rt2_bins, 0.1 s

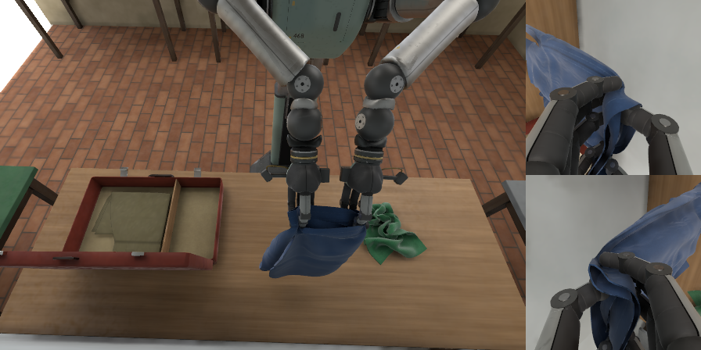R 781 -71 508, 70 3 -71, -71 0 -70, 0, tips 0 -1 140, 23 -5 140, 0 17 149, -23 5 145. L 783 54 515, 70 -6 -71, 71 -1 71, 0, tips 0 4 141, 23 0 142, 0 -14 147, -23 -4 144. Base. Camera 1006 -164 1100, -51 0 -86, -2 100 1

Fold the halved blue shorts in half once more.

0 130 129 128 128 128 128 255 128 128 128 128 128 128 128 128 128 128 128 128 130 129 128 128 128 129 255 128 128 128 128 128 128 128 128 128 128 128 128 127 128 128
